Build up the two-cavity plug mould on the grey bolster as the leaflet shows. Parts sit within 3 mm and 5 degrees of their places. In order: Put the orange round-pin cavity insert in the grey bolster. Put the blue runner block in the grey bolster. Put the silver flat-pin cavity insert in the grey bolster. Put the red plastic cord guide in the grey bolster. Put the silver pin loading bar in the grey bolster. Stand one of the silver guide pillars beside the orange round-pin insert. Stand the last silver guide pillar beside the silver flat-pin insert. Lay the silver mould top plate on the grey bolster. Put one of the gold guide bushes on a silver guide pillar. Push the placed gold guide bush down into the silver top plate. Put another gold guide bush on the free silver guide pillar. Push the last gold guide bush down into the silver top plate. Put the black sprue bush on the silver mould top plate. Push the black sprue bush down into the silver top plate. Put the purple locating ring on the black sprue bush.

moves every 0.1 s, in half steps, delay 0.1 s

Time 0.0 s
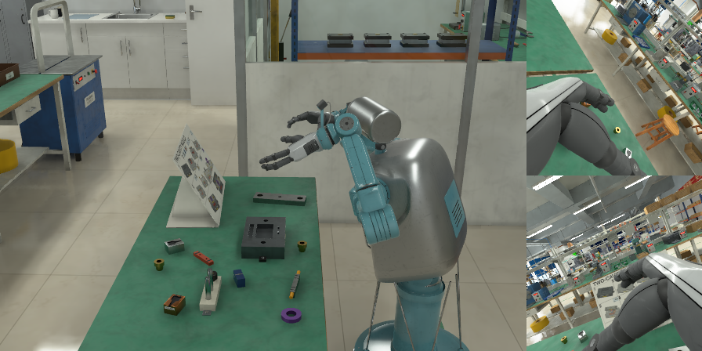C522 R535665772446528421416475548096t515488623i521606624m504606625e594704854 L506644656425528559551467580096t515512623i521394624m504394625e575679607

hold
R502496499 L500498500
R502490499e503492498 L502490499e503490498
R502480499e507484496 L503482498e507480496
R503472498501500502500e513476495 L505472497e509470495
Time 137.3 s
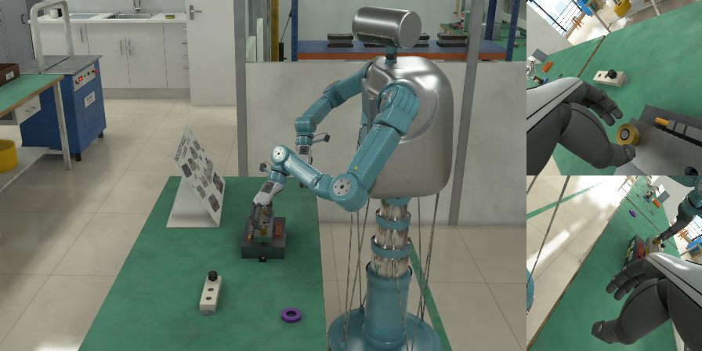C522 R537719777500600498480498402044t515517625i524576626m507577626e575655863 L497716684499600498555502584039t515480624i524426625m507426625e560676652

hold
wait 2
Lt500498500i500502500m500502500
L501498502501500502500t500496500i500508500m500508500
Lt500496500i500504500m500504500
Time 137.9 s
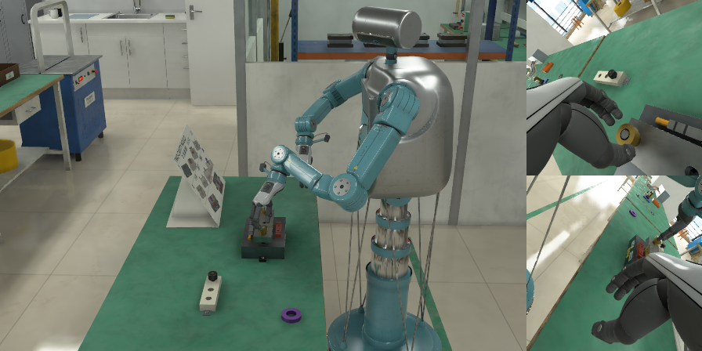C522 R538719777500600498480498402044t515517625i524576626m507577626e575655863 L497716684499600498555502583038t515479624i523427625m507427625e560676652

Lt500496500i500505500m500505500
Lt500497500i500504500m500504500
Lt500497500
L500510500t500497500e498496497
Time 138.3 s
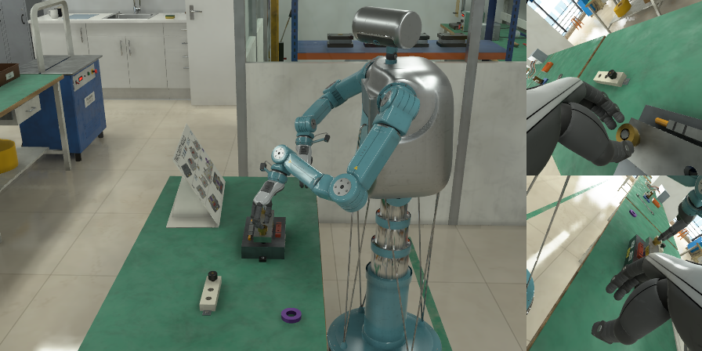C522 R538719777500600498480498402044t515517625i524576626m507577626e575655863 L497715685498600498555502584026t516475624i524434625m507434625e560676652

L500518500t499499500i501500500m499500500
L500520500t500494499i500503499m500503499
L503524501t501486496i499508498m500507498
L503526501t501489497i499506498m500505499
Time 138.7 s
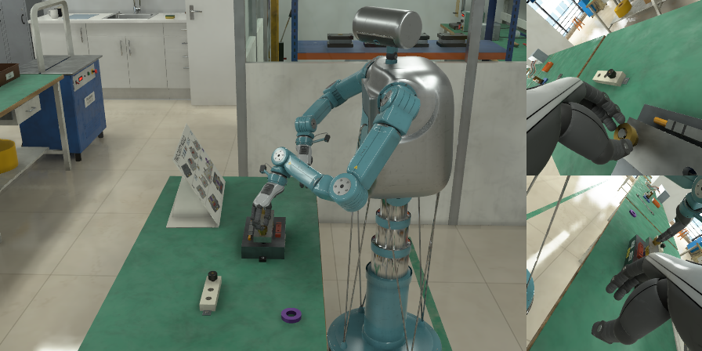C522 R538719777499600498480498402044t515517625i524576626m507577626e575655863 L497718684498600498555503584021t515472624i524437625m506436624e560676651

L503528501t500496499i500502500m500502501
L503530501
L503530501t500498500
L504526502t500496500m500501501
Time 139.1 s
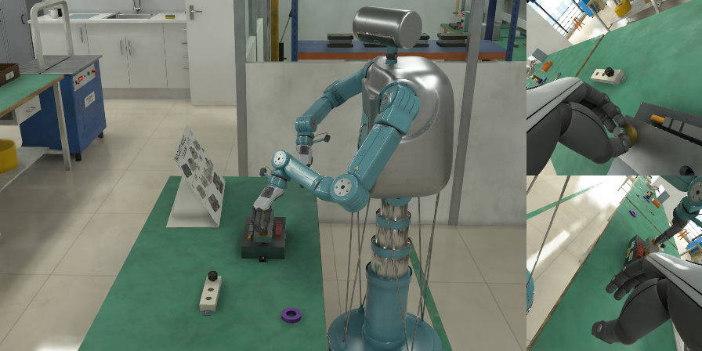C522 R538719778499600498480498402044t515517625i524576626m507577626e575655863 L497720684497600498555503584014t515469623i524440624m506439623e561676652

L504526502t501495499i500501500m500501501
Lt501494499
Lt501495499
Lt500498500i499500500m500500501
L503528501t501500500i500499500m500499501
L503532501t500501500i500498500
Lt500502501m500498502
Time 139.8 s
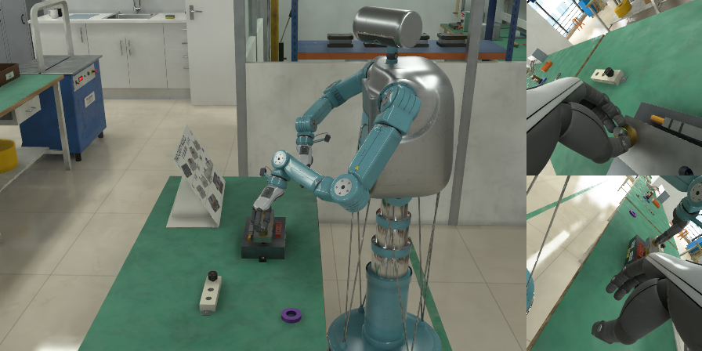C522 R538719778499600498480498402044t515517625i524576626m507577626e575655863 L497720684497600498555503584014t515468623i523439624m506439623e561676652

L504532500t501498500i500499500m500500502
Lt501494499i500502500m500502501
Lt502489497i499505499m500504500
hold
L504530500
L504512500t501495499i500500499m500500501
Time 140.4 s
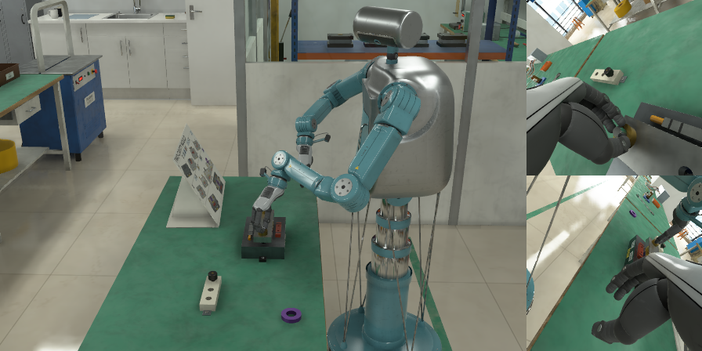C522 R538719778499600498480498402044t515517625i524576626m507577626e575655863 L496720684497600498555503584014t515468623i523440624m506439622e561676652

L504496500t501504501i500492501m501493502
L502494499t500511502i501488501m501488503
L502494499t500513501i501488501m500487502
Lt500509501m500493501
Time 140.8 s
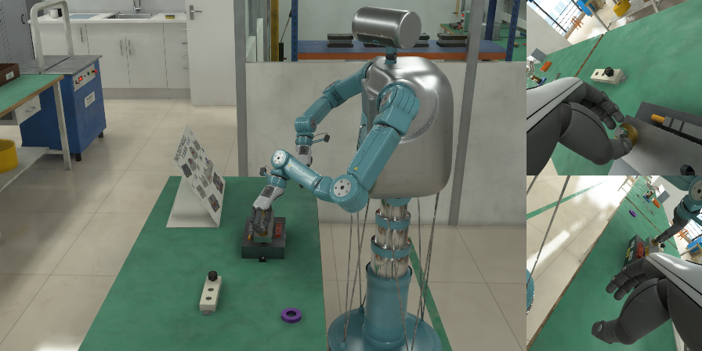C522 R537719777500600498480498402044t515517625i524576626m507577626e575655863 L497719684498600498555502583029t515474624i524430625m507430625e561676652

L500500500t500504500i500498500
L498508501
L500514500
L500516500
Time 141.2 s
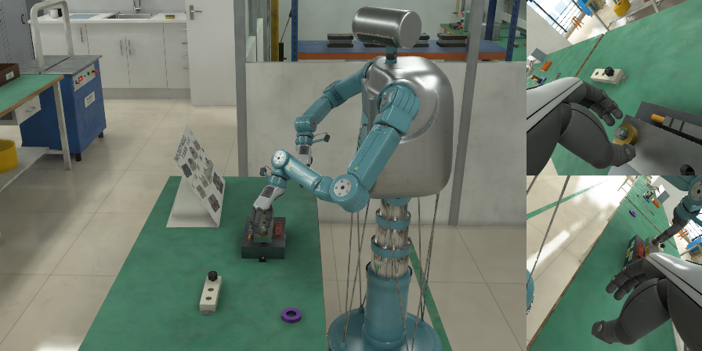C522 R537719777499600498480498402044t515517625i524576626m507577626e575655863 L497720684498600498555502584039t515480624i524426625m506426625e561676652

L500512500
L498508501
hold
L500502500
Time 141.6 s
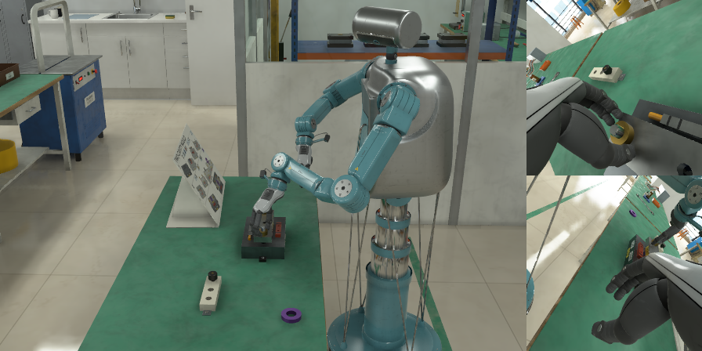C522 R538719777499600498480498402044t515517625i524576626m507577626e575655863 L497722684498600498555502584039t515480624i524426625m506426625e561677652

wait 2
Lt500495500i500504500m500505500
hold
Li500504500m500505500
Lt500496500i500504500m500505500
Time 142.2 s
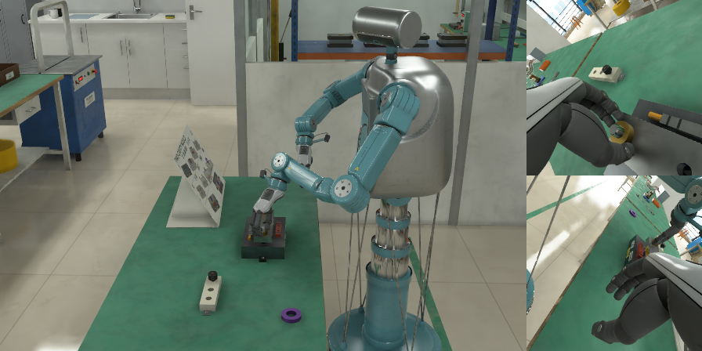C522 R538719777500600498480498402044t515517625i524576626m507577626e575655863 L497722685498600499555502583033t515477624i524430625m506430625e561677652

Lt500496500i500504500m500505500
Lt500496500i500504500m500503500
Lt500499500m500500499
Lt500497499i500501500m500502499
L500502500
L500500500m500503500
L500496500t500496500
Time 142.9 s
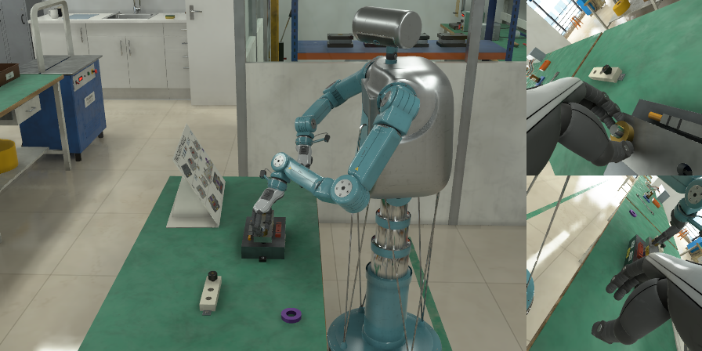C522 R538719777500600498480498402044t515517625i524576626m507577626e575655863 L497722684498600499555502584027t515475624i524434625m506434625e561677652

L500494500
L500494500
hold
hold
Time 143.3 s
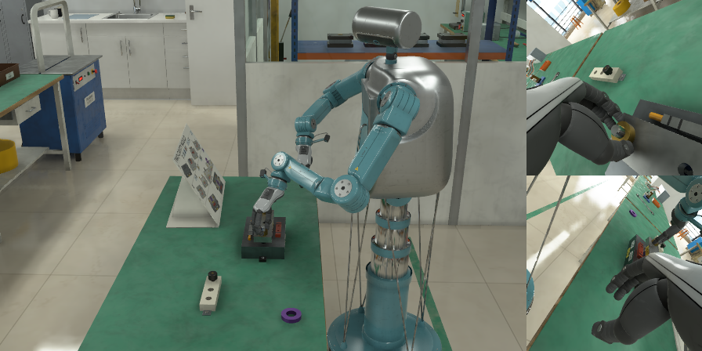C522 R537719777500600498480498402044t515517625i524576626m507577626e575655863 L497721684498600498555502583027t515475625i524433626m506434626e561677652

hold
Lt500498500m500501500
L500496500t500499500i500499500m500499500
Lt500501500
L500494500t500502500i500498500m500498500
L500484500t500503500i500497500m500498500
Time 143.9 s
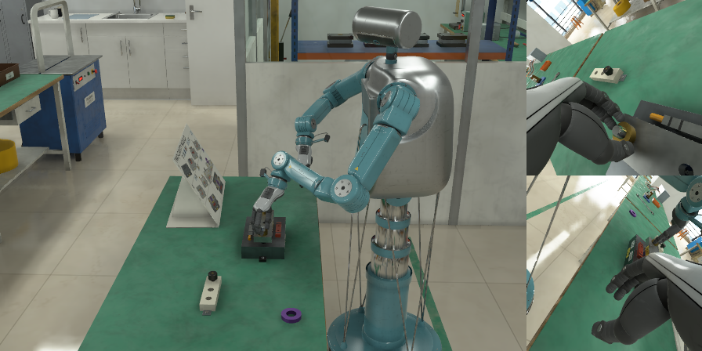C522 R538719777500600498480498402044t515517625i524576626m507577626e575655863 L497721684498600498555502584029t515476625i524432626m506433626e561677652

L503470498t500504500i500496500m500495500
L519464485t500507500i500492500m500491500
L538468467t500505500m500493500e519486457
L554490453m500496499
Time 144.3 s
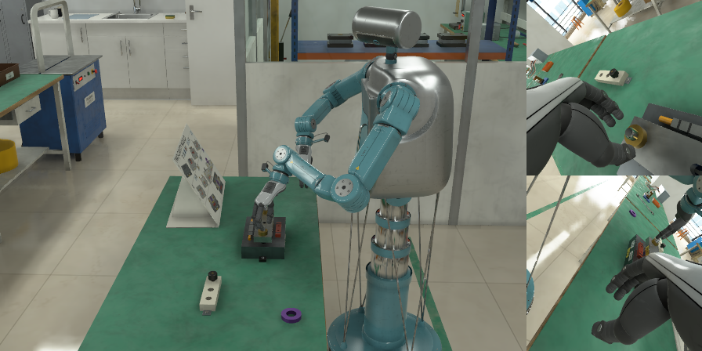C522 R537719778500600498480498402044t515517625i524576626m507577626e575655863 L498715683498600499555502584038t515480625i524428626m507427626e561676650

L559510450
L549526461
L531532473
L514524488
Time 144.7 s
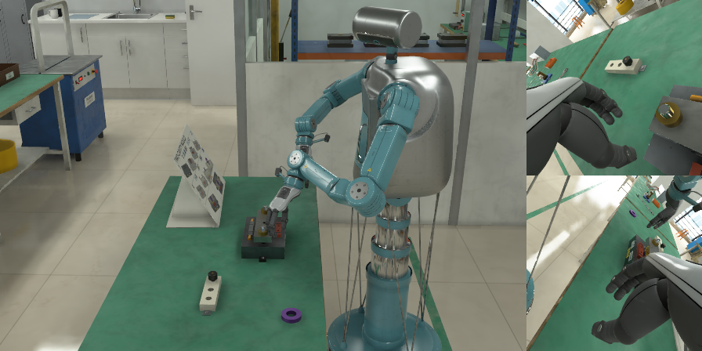C522 R538719777500600498480498402044t515517625i524576626m507577626e575655863 L510717673498600499555502583045t515483625i524423626m507423625e570674639

hold
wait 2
Li499499500m500501500
Lt500507500i498492501m499509497
Lt500517501i495481501m498525480
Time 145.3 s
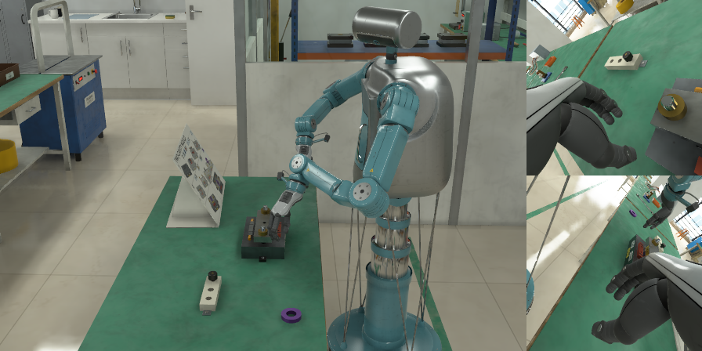C522 R538719777500600498480498402044t515517625i524576626m507577626e575655863 L511719672498600498555502584045t515483625i524423626m507424625e573674638

Lt500525499i493478499m499531459
Lt501522498i494481497m501520461
Li496489497m501508475
Lm501501488
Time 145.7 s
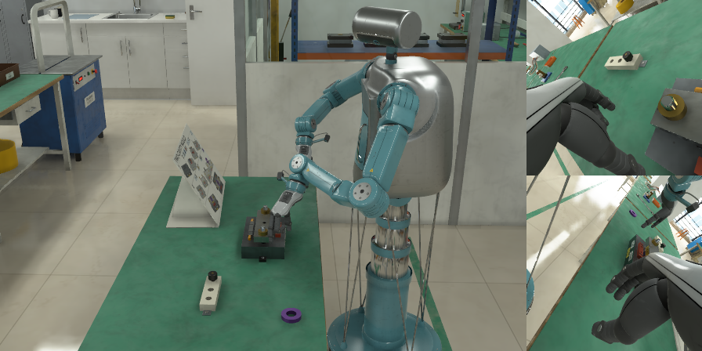C522 R538719777500600498480498402044t515517625i524576626m507577626e575655863 L511719672498600498555502584064t515507625i517399625m505455587e573674638

Lm500500493
Lt500501500m500500496
L491494489503498505500t500490501i500505501
L476484470509494516500t500484501i500511501
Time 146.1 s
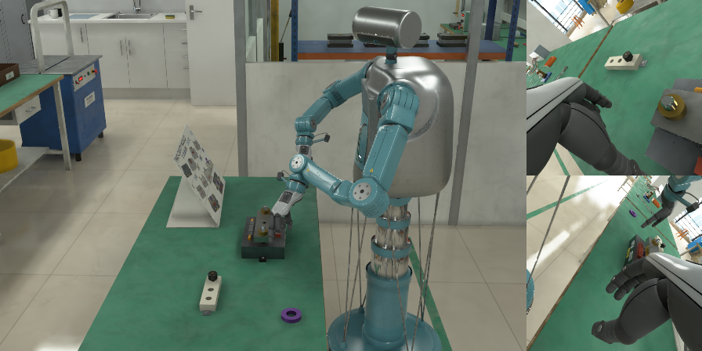C522 R538719777500600498480498402044t515517625i524576626m507577626e575655863 L511719672498600498555502584072t516512623i516394624m506456575e573674638

L460482454516492523500t500488501i500511501
L450490441518490527500t500492500i500512500e523470459
L444500435517490530500i500513500
L443506436518490531500t500498498i500513500
